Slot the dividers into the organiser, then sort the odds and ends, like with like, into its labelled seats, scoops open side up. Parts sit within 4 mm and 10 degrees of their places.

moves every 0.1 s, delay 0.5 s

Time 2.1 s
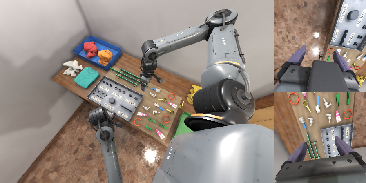C564 R516664345500600500452500413094e582567358 L458670278500600500548500587094e482645196

hold
L499505496
L496513489
L492517476500496500500
L488516464500490500500
L485514453500483500500
L482511445500478500500
L481509441500475500500
L480508440500474500500
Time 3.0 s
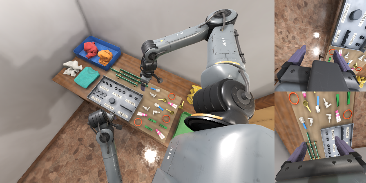C564 R516664345500600500452500413094e582567358 L456675273500600500546500589094e483647191

L480508440499474500500
L481507440499474500500
L481506441499474500500
L480506441499474500500
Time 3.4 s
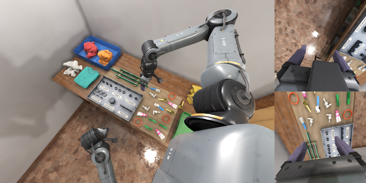C564 R516664345500600500452500413094e582567358 L448680249500600501516499599094e485650171

L480507441500475500500
L480507440500475500500
L481506440499474500500
L480506441499474501500
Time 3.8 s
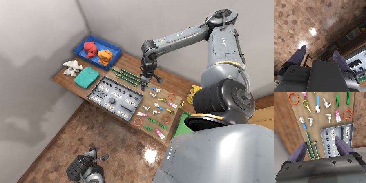C564 R516664345500600500452500413094e582567358 L440683223500600500476500597094e492650154

L480506443499475501500
L482506447499475500500
L485506455500480500500
L488507465500487500500
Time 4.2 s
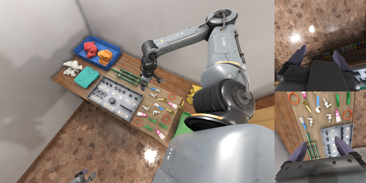C564 R516664345500600500452500413094e582567358 L431686196501600501440500580094e501648146

L493506479499493500500
L497503492
hold
L500500501500500500500
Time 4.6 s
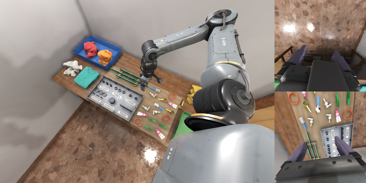C564 R516664345500600500452500413094e582567358 L423688172500600501416499554094e505648147

hold
hold
B501500499
B506502494
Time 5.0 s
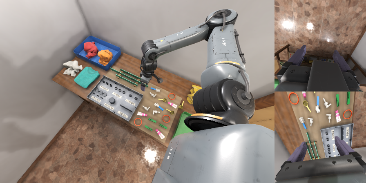C564 R516664345500600500452500413094e582567358 L421690167500600500413500549094e504648148

B516505484
B528509472
B538512462
B547514454
B554515448
B558516443
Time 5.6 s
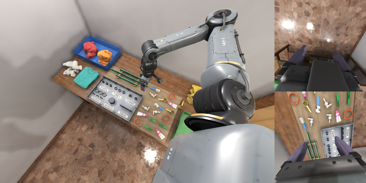C564 R516664345500600500451500413094e582567357 L420690168500600500413500549094e500648149

B561517440
B562518438
B561517439
B557516443
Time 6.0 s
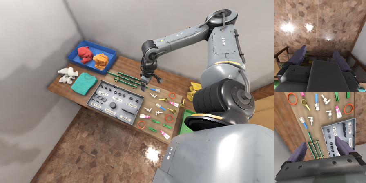C565 R517665345500600500446500416094e583567353 L412690172500600500416500554094e489649151

B552515448
B545513455
B537511464
B527508473
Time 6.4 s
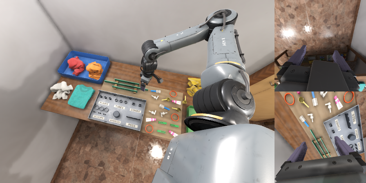C564 R517664341500600500447500415094e584566350 L413689167500600500415500553094e491648146

B516505483
hold
hold
hold
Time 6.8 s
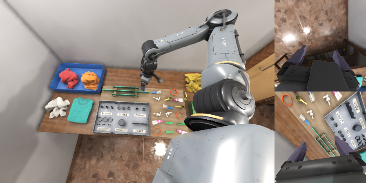C565 R515666344500600500449500414094e581568355 L414691169500600500414500551094e494650148

hold
hold
hold
R499500500500500500460
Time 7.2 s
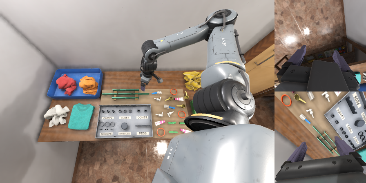C564 R518664342500600500452500412094e584567355 L423690164500600500413500548094e507649145

R493502501500498500460
R486507503500496500460
R477518505500493500460
R470530506500490500460e459505508 Le500500500
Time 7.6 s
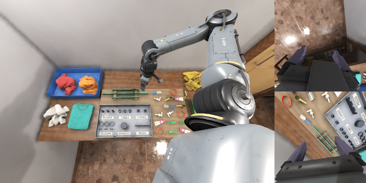C564 R514666342500600500452500412094e580569355 L420692163500600500412500548094e504650145

R463538507500488500460
R459543508500487500500
R458545509500487501500
R459546508500488501500
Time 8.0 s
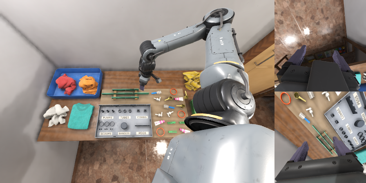C564 R513667343500600500455500411069e576566357 L423690164500600500413500549094e506648145

R460545508500488500500
R461543508500487500500
R467538507501488501500
R476533505501489501500
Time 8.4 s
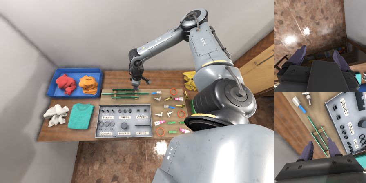C564 R497684347501600500473500404033e552572359 L423690164499600500413500549094e506648145

R487526503500493501500
R494519502500497500500
R498510502
hold
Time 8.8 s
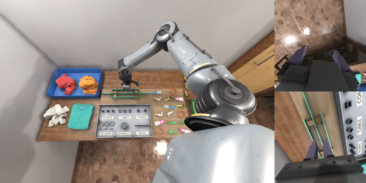C564 R479704350501600499492500400022e531584353 L423690164499600500413500549094e506648145

hold
hold
R514500500
R528500500500499501500
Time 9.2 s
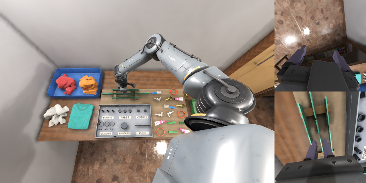C564 R474715351501600500501500400022e524590349 L423690164500600500413500549094e506648145

R535500500
R532502500
R518514499
R505525500
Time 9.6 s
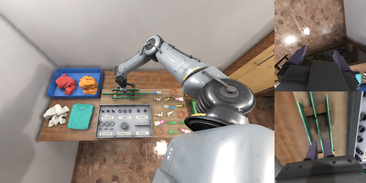C564 R476715351500600500501500400022e526590350 L422690164499600500413500548094e506649145

R499521499
R500511500
R500504501
hold
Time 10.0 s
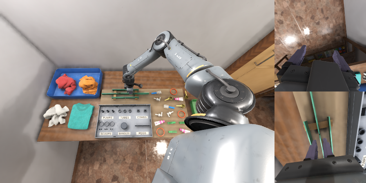C564 R489717351500600500501500400022e536590353 L423690164500600500413500548094e506648145

hold
R500500500500500500478
hold
hold
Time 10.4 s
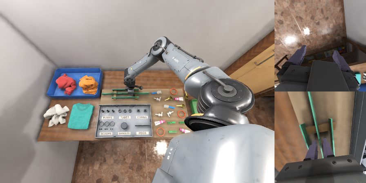C564 R489723351500600500501500400022e534594351 L423690164500600500413500549094e506648145

hold
hold
hold
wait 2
R500500500500500500519
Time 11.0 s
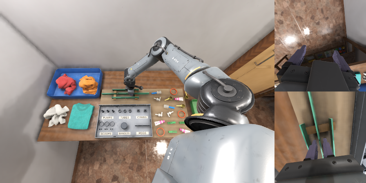C564 R488723351500600500502500400020e534594351 L423690164500600500413500549094e506648145

hold
hold
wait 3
R500496500
R500490500
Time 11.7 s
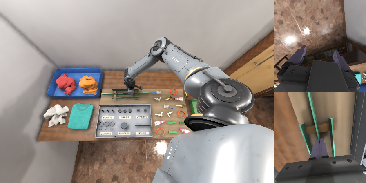C564 R488723351500600500501500400003e534594351 L423690164500600500413500549094e506648145

R500486500
R500485500
R500485500
R500485500e503488504
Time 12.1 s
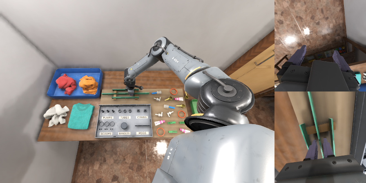C564 R489723351500600500502500400022e534594351 L423690164500600500413500549094e506649145

R500488500
hold
hold
hold
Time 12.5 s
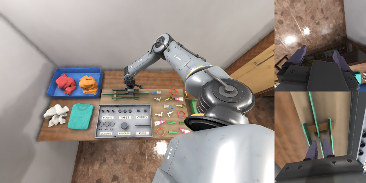C564 R488717351499600500501500400022e537590353 L423690164500600500413500549094e506649145

hold
R509500500
R518500500
R522500500e522503504
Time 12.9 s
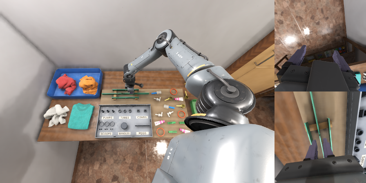C564 R489714351500600500501500400022e538587354 L423690164500600500413500548094e506649146

R519501501
R512509501
R504516500
R500519499
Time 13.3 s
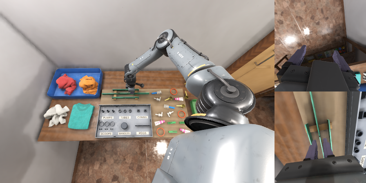C564 R493714351500600500501500400022e541587355 L423690164500600500413500549094e506649146

R499518499
R500513500
R500508501
R500504500
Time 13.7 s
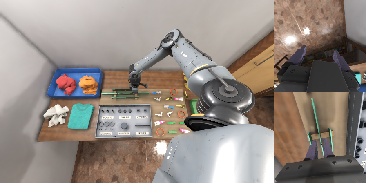C564 R498717351500600500501500400022e545589355 L423690164500600500413500548094e506649145

hold
hold
R500500501500500500478
hold
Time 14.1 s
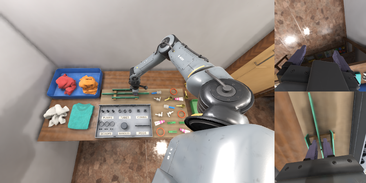C564 R498723351500600500502500400022e543593353 L423690164500600500413500549094e506648145

hold
hold
hold
hold
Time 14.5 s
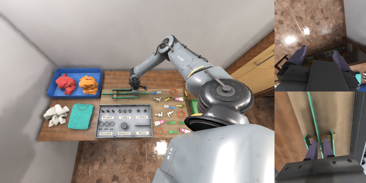C564 R498724351500600500502500400022e543594353 L423690164500600500413500549094e506649145

hold
hold
R500500500500500500519
hold
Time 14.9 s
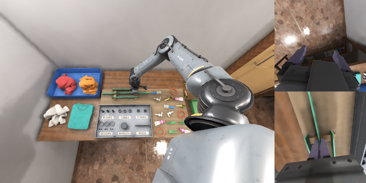C564 R498724351500600500502500400004e543594353 L423690164500600500413500549094e506649146

hold
hold
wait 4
R500496500
R500490500
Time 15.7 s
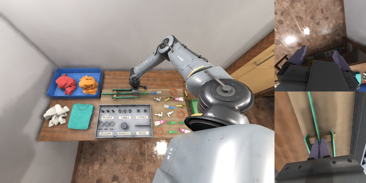C564 R498724351500600500502500400022e543594353 L423690164500600500413500549094e506649146

R500486500
R499485500
R500485500
R500485500
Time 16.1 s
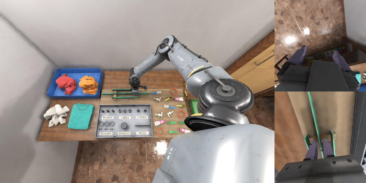C564 R498724351500600500502500400022e543593353 L423690164500600500413500549094e506649145

R500489500
R500495500
hold
hold
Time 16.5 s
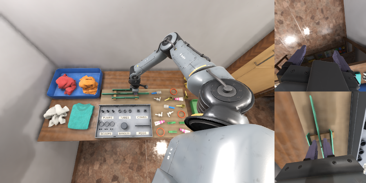C564 R498717351499600500501500400022e546590355 L423690164500600500413500549094e506649146

hold
R493495500
R483490500
R469490500e476497497
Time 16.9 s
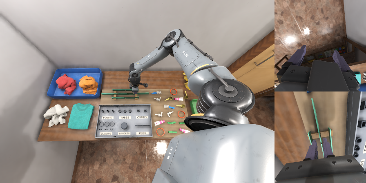C564 R498713351499600500502500400022e547588356 L423690164500600500413500549094e506649145

R459494499
R457499499
R463505499
R477511500
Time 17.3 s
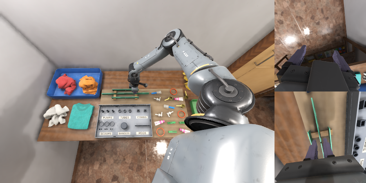C564 R494711351500600500502500400022e546587356 L423690164500600500413500549094e506648146

R490514500
R498510500
hold
hold
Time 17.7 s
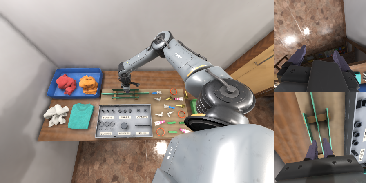C564 R477711351500600499502499400022e531589351 L423690164499600500413500549094e506648145

R500500500
R500501500
R500507500
R500513500
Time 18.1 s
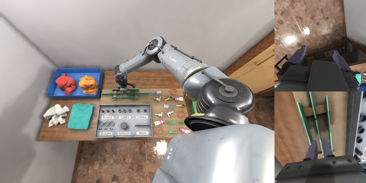C564 R474715351500600500502500400022e527592349 L423690164500600500413500549094e506648145

R500516499
R500516500501500500500
R500513500
R500508501
hold
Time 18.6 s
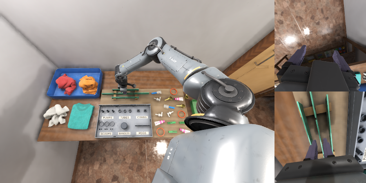C564 R474717351500600500501500400022e526594348 L423690164500600500413500549094e506648145

R500501500
R499500500500500500478
hold
hold
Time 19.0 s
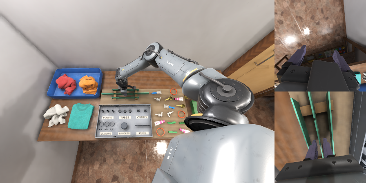C564 R474723351500600500502500400022e525598346 L423690164500600500413500549094e506648145

hold
hold
hold
hold
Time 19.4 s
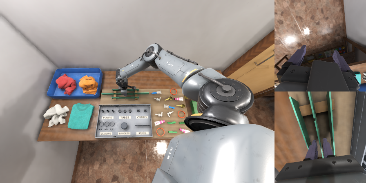C564 R474723351500600500502500400022e524599345 L423690164500600500413500549094e506648145

hold
R500489500e501490505
R500478499e505482509
R500466497e510477513
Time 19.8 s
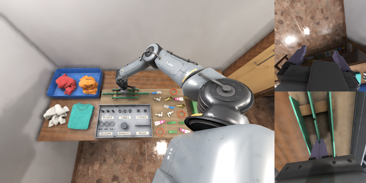C564 R474723351500600500502500400003e524599345 L423690164500600500413500549094e506648145

R501461489e514474514
R501466470
R501476451
R501487441500500499500
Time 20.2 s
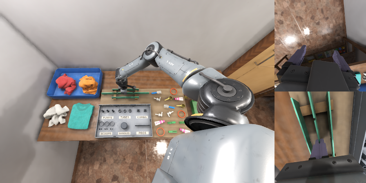C564 R474719351500600501502501400003e525594347 L423690164500600500413500549094e506648146

R500494439e485504493
R501500439499500499500e479508489
R501503438499500499500e477512486
R501506440e475516482
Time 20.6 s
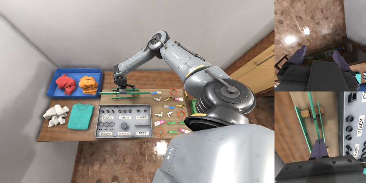C564 R475704338500600501501501400003e530587352 L423690164500600500413500548094e506649145

R501509444500500499500e474517479
R501515455
R501520468
R501521484
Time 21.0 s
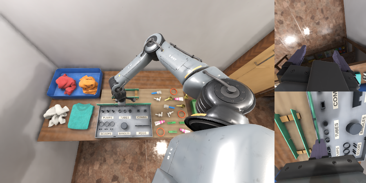C564 R475703311501600500501500400003e522590347 L423690164500600500413500549094e506649145

R500518495
R499510500
R500503500
hold
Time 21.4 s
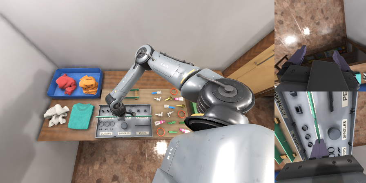C564 R475710291502600501501501400003e512598339 L423690164500600500413500549094e506648145

hold
hold
R500500500
R500504500
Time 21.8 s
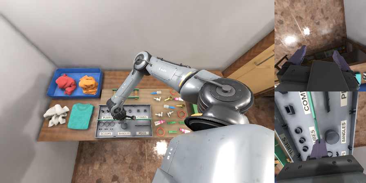C564 R475715290502600500501500400003e512602336 L423690164500600500413500549094e506648145

R500507500
R500505499
R500502500
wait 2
R499500500
R498500500500500499500
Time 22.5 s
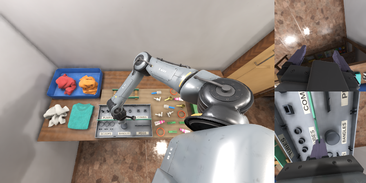C564 R475717290502600500501500400003e512603336 L423690164500600500413500549094e506648145

R499504500
R499508501
R500507501
R500502500
hold
